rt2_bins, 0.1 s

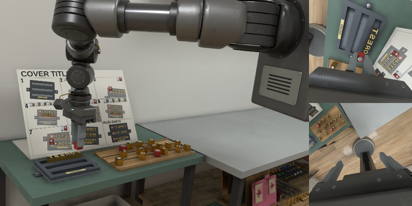R 317 8 451, 0 0 -100, 0 -100 0, 110. L 467 536 74, -1 -1 -100, 91 42 -1, 20. Camera -509 710 430, 90 -39 -21, -37 -92 10

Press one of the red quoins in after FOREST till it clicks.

0 128 128 128 128 128 128 0 125 145 128 130 127 124 255
